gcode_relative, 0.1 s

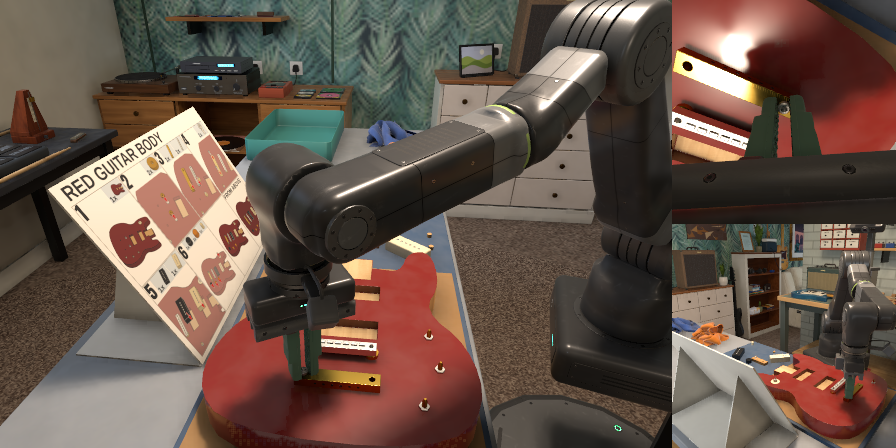R 490 486 82, 0 0 -100, 70 72 0, 10. Camera 307 824 471, 34 -82 -47, -92 -39 0

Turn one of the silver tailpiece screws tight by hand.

G91 G1 X0.0 Y0.0 Z0.0 A-0.1 B0.0 C-12.9 S0.0
